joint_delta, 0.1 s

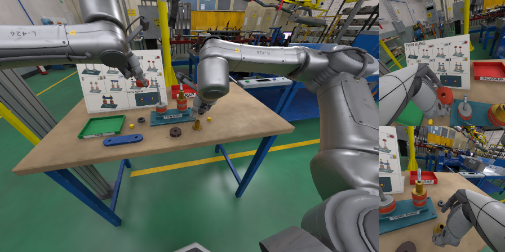R joints 91 70 -64 125 -112 97 -55, 555 -188 82, 28 27 -92, 70 -72 0, 38, tips 12 13 134, 16 88 135, 7 47 80, -11 44 71. L joints 107 48 -75 109 73 -84 118, 670 0 197, 14 -34 -93, -91 -41 1, 27, tips 13 -19 134, 16 -77 135, 7 -48 67, -11 -47 60. Torso joints 510. Base. Camera 137 -27 371, 74 -24 -63, -30 -95 0

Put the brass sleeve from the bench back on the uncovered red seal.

R475536498528492481496499t500500500i500500500m500500500r500500499 L518442506438502498485485t501480496i502519495m500500500r500500500 B500500500
